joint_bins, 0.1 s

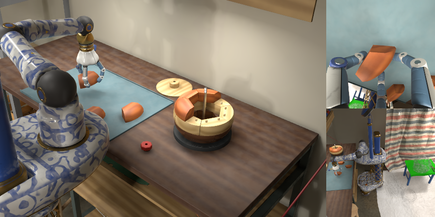R joints -88 81 -82 95 81 80 81, 443 339 70, 1 0 -100, 7 -100 0, 59, tips 0 -43 147, 31 20 146, -28 19 145. Torso joints 581. Base. Camera -484 -912 918, 63 56 -54, 67 -74 1

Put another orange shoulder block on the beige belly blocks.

134 124 125 131 125 130 117 80 128 128 128 128 128 128 128 128 128 127 128 128 128
